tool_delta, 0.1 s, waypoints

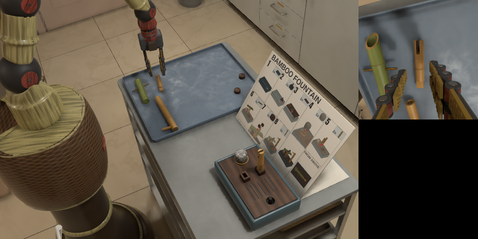R -219 1052 1308, 0 100 -5, 98 1 22, 38. Base. Camera 1135, -8 72 69, 99 12 0

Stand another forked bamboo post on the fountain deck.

R498501502500500500500 B500501500
